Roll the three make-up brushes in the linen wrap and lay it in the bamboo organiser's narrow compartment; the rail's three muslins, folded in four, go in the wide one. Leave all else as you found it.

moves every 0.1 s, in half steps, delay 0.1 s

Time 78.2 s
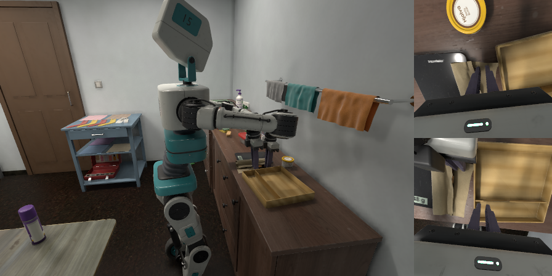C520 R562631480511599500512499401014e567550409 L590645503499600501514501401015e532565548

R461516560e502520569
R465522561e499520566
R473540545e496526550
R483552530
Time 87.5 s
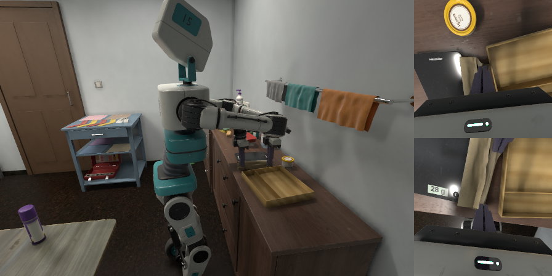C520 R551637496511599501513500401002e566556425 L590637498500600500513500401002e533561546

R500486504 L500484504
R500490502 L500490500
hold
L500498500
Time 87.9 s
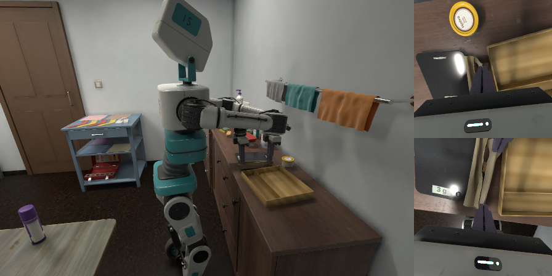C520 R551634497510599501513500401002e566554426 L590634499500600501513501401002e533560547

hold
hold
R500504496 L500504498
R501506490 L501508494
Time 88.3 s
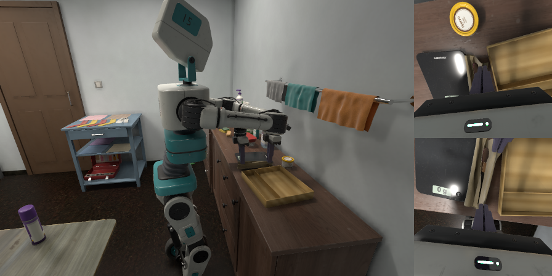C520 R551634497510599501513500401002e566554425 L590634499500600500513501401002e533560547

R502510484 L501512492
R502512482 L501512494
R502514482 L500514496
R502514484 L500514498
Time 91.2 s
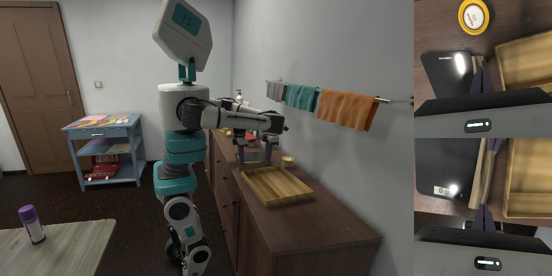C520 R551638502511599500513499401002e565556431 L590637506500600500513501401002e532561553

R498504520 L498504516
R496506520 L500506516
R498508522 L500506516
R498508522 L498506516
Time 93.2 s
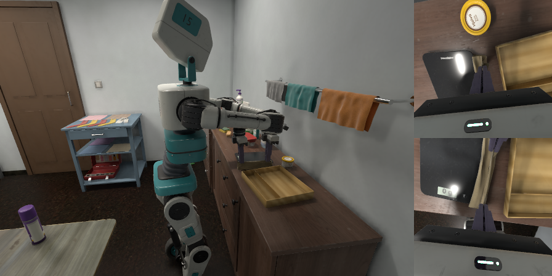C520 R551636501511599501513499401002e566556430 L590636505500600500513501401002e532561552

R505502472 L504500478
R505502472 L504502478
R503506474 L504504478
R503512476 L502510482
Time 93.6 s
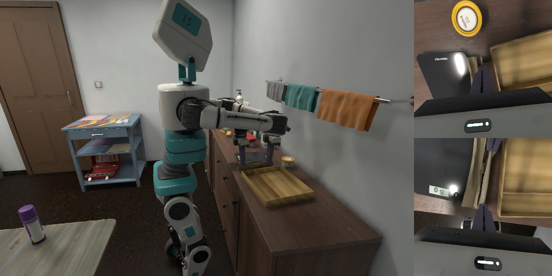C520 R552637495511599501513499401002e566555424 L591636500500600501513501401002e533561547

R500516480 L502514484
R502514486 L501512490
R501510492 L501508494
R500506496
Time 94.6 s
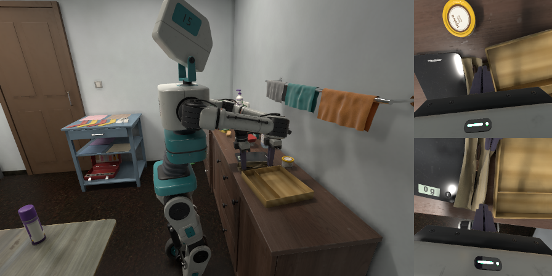C520 R552640491510599500513499401002e566556420 L591639497500600501513501401002e533562544

R498488496 L501486494
R499486492 L501486490
R499486488 L502488486
R502488486 L504490484
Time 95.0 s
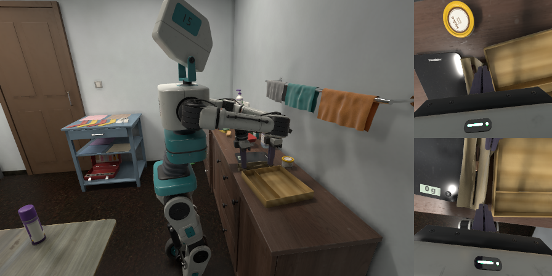C520 R552637490511599500513499401002e567555419 L591636496500600500513501401002e534560542

R502492486 L504492482
R502492486 L504494482
R502494484 L502496482
R502494482 L502496482
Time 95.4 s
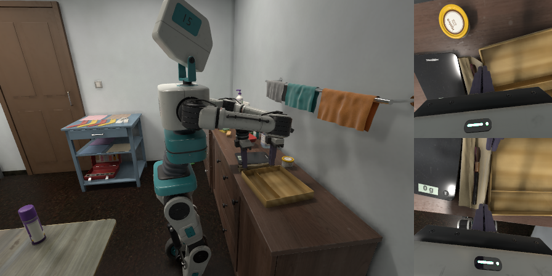C520 R553635487511599501513499401002e567554415 L592635492500600500513501401002e534560538

R502496482 L504496482
R500496484 L504496482
R501498488 L503498488
R501498492 L501500492
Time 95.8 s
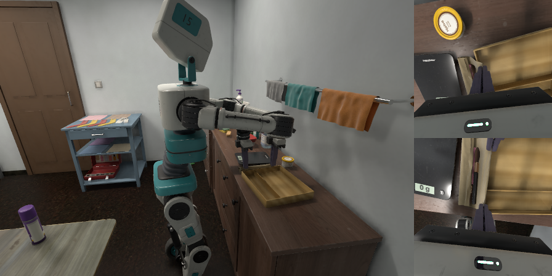C520 R553634483511599501513499401002e567553411 L592634488499600501513501401002e534559534

L500500496
hold
hold
L502500500
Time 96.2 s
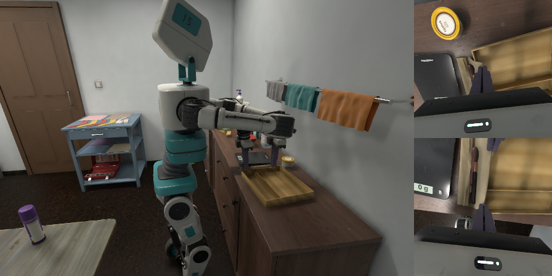C520 R553634482511599500513499401002e566553411 L592634487500600501513501401002e534559534

hold
hold
R498504504 L499500506
R497506510 L499502512
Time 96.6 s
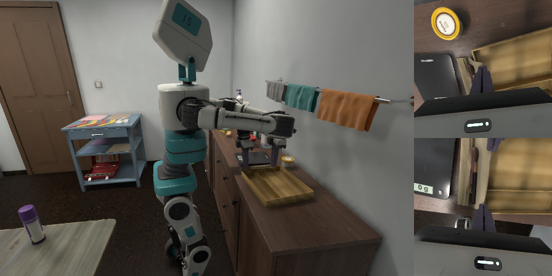C520 R553634482511599500513499401002e567553411 L592634487500600500513501401002e534559535

R496506516 L500504518
R496506520 L500504518
R496508520 L498504518
R496508520 L500504520
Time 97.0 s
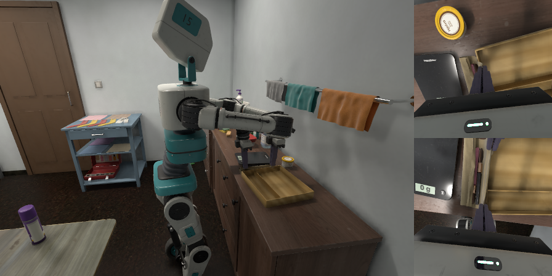C520 R553636486511599500513499401002e567554416 L592634491500600500513500401002e534560539

R498508520 L500506520
R498508520 L498506522
R496506522 L498506520
R496506522 L500506520
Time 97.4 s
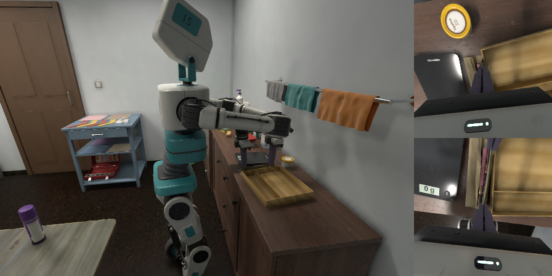C520 R552637490511599500513499401002e566555420 L591636495500600500513500401002e534560543

R496506520 L498508520
R496506520 L498506520
R496502522 L498504520
R496500522 L498500520
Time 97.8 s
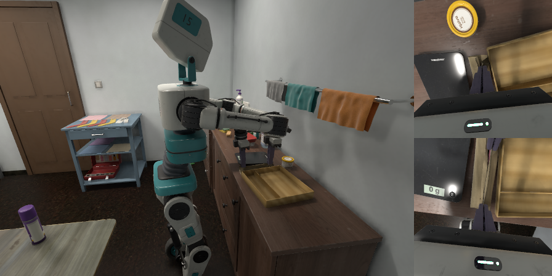C520 R552638495511599500513499401002e566556425 L591637500500600500513500401002e533561547

R496498520 L500500520
R498498520 L500498520
R496498522 L498496520
R496496522 L498496520
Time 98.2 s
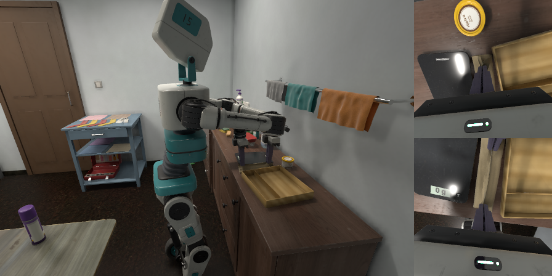C520 R551638499511599500513499401002e566557429 L590637504500600500513501401002e532561551

R496496520 L498496520
R498496520 L500496520
R496496520 L500496520
R496496520 L498494520
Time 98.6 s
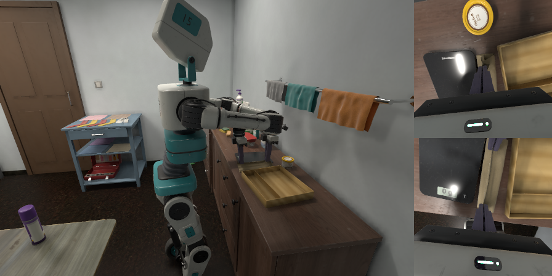C520 R550637504511599500513499401002e565556434 L590636509500600500513500401002e531561555

R496494520 L498492520
R498494520 L500492518
R498494516 L500494514
R497496510 L501498510
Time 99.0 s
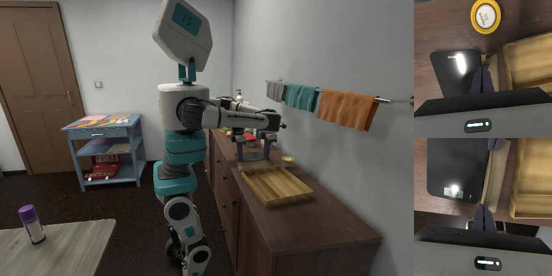C520 R550636508511599500513499401002e564556438 L589635513500600500513500401002e531560559

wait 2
R500500500
hold
L500498500
R498498504 L500498504
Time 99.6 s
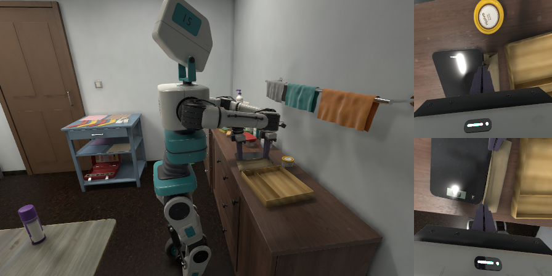C520 R550636509511599500513499401002e564556438 L589635514500600500513501401002e530560559

R497496508 L501496508
R497496512 L501494510
R496494514 L499494512
R496494514 L498494514
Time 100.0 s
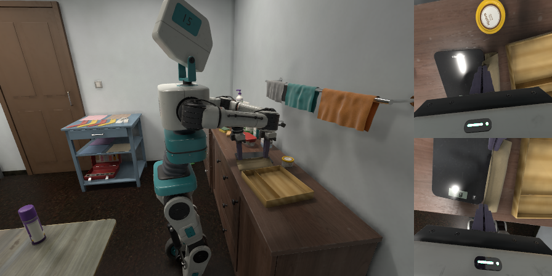C520 R549635511511599500513499401002e563556440 L589634515500600500513501401002e530559561

R498494514 L500494514
R498494516 L500494514
R496492514 L500494514
R497494510 L501494510
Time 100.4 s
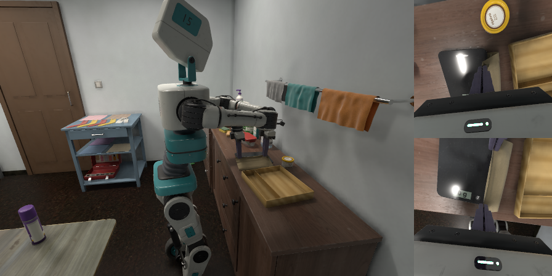C520 R549634514511599500513499401002e563555443 L589633518500600500513501401002e529559564

R497496508 L501496506
L502498504
hold
hold
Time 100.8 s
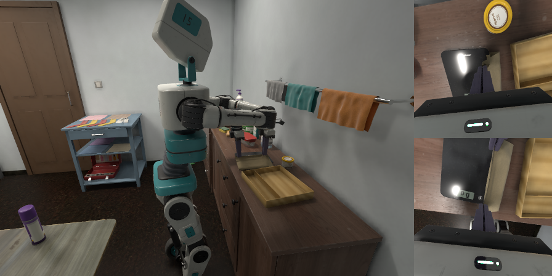C520 R549633516511599500513499401002e562555444 L589632520500600500513501401002e529558564

hold
R502506500500500500500 L494504499
R504510500500500496500 L488508499
R506514499501500492500 L484512496
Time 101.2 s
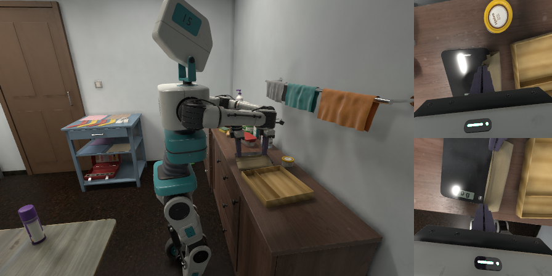C520 R549634516511599500513499401002e562555444 L588632520500600501513501401002e528559565

R508516497503500490500 L480516496
R508518497503500490500 L480518496
R506516497501500490500 L483518494
R506516497501500492500 L483518494
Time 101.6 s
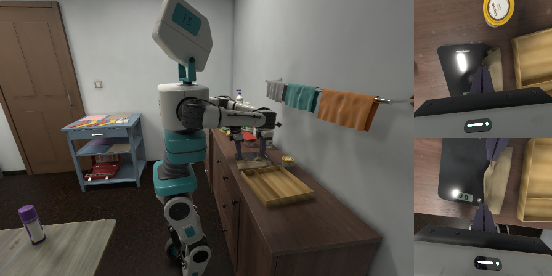C520 R551637515518598502513500401002e562556444 L584636519500600501513501401002e527561567

R507516495501500494500 L483520492
R507516493500500496500 L487522490
R507516493500500496500 L491520491
R505512492 L493514491
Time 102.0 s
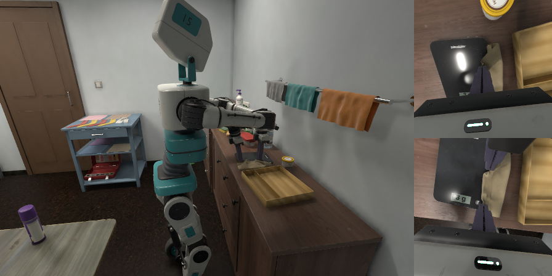C520 R552641514523597502513499401002e562558444 L581640517500600501513501401002e526563567

R503506494500500498500 L495510493
R503502494 L499506494
R501502492 L501502492
R501502488 L501502488
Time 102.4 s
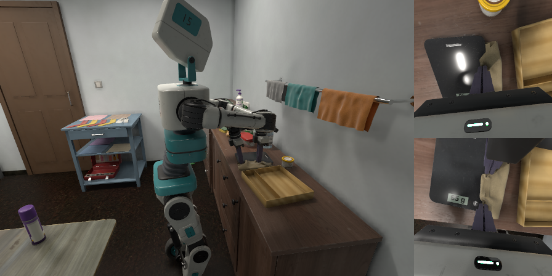C520 R553642513524597503513500401002e562558442 L580642515500600501513501401002e526564566

R502500486 L502502486
R504500486 L502502486
R504502486 L502502486
R502502486 L502504486
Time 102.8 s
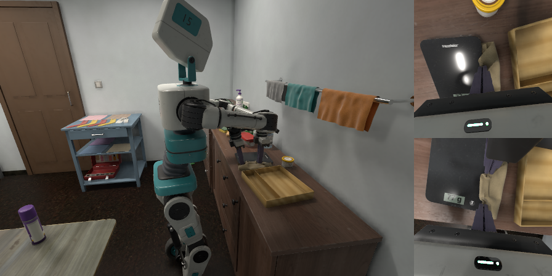C520 R553642510524597503512500401002e563558440 L580642512500600501513501401002e527564564

R502502486 L501506488
R504502486 L501506488
R502502486 L501504488
R502500484 L502504486
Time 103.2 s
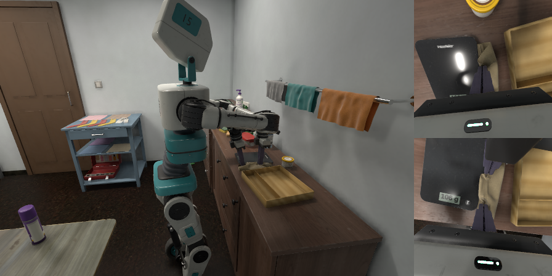C520 R554643507524597503513500401002e564558437 L581643510500600501513501401002e528565561

R502500484 L504502486
R502500486 L504502486
R502502486 L502500486
R504502484 L502500486
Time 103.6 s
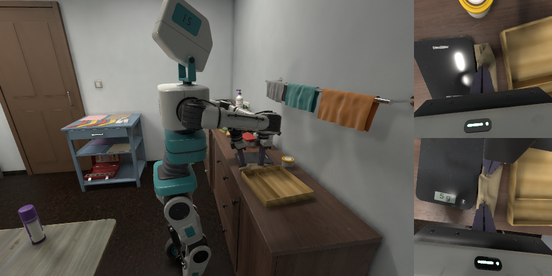C520 R554643503524597503513500401002e565557434 L581644507500600501513501401002e529565559

R502500486 L502502486
R501500490 L501502490
R501500492 L501500494
hold
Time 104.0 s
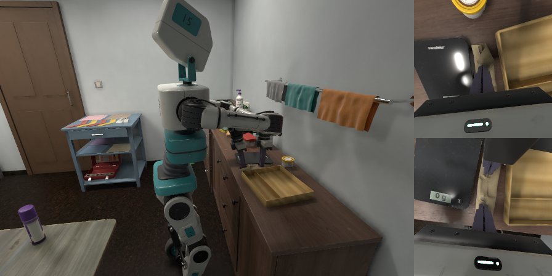C520 R554643501524597503512500401002e565557431 L581644504500600501513501401002e530565557

hold
hold
R500496498 L502496496
R500492496500500502500 L505488494
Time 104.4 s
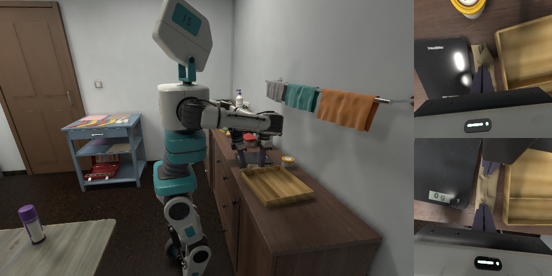C520 R554643500524597502513499401002e565557431 L581643504500600501513501401002e530565557

R499486494500500504500 L505482492
R499484492500500504500 L507482493
R499484490500500504500 L509482491
R497486488500500504500 L511482491
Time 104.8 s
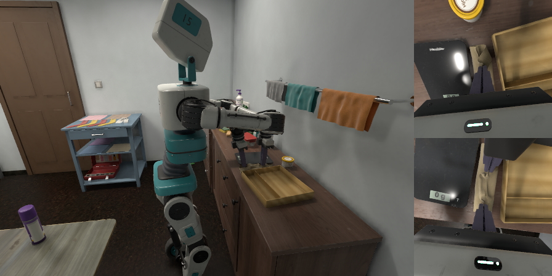C520 R554639498521598502513500401002e566555429 L583639502500600500513500401002e531563555

R497486488499500506500 L513482489
R495486487497500508500 L513484489
R496488485497500508500 L515488490
R496488485499500506500 L515490490
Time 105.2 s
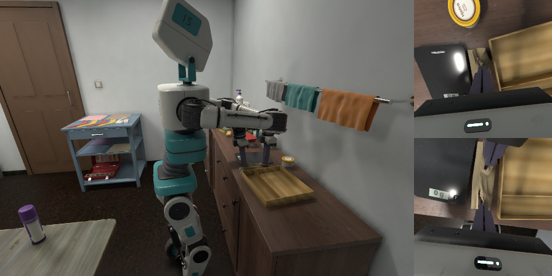C520 R553636495516599501513499401002e567553425 L586636500500600500513501401002e532561551

R496488485499500508500 L517488490
R496490485499500508500 L517488488
R498490484499500506500 L517490488
R498490486 L515492488
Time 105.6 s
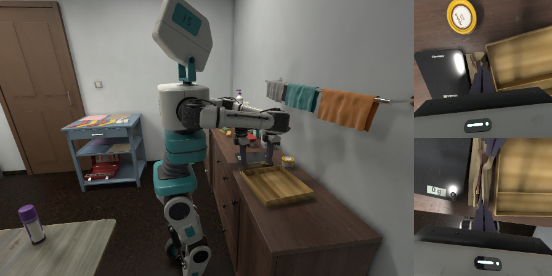C520 R552634492511599501513500401002e567552421 L590633497500600500513500401002e534559546

R499492488 L513494491
R501496492 L509496495
hold
L502498498
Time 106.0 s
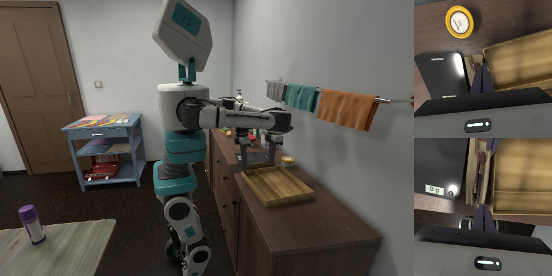C520 R552633490511599501513500401002e567551419 L592633496499600500513501401002e534559543

R498500500
L502500500
R498500500500500502500
hold
hold
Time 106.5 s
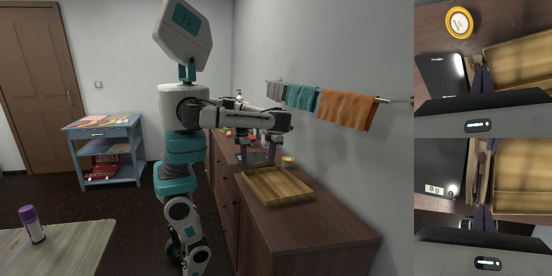C520 R552633490510599501513499401002e567551419 L592632495500600500513501401002e534559543

R497504506 L501502506
R496506514 L501504512
R494506519 L500504518
R494506521 L500504522
